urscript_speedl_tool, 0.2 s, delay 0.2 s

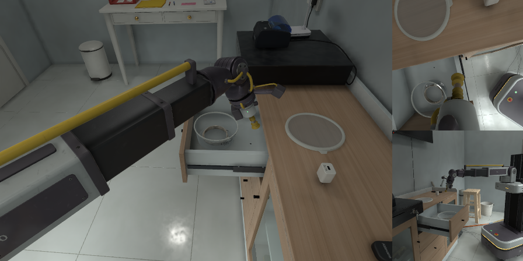R 155 440 494, 43 90 -3, -7 0 -100, 40. Camera 668, -3 67 74, 100 4 0

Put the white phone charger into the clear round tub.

speedl(in_tool([0.185, 0.137, 0.049, 0.01, -0.50, 0.00]), a=5)
rq_move(0)
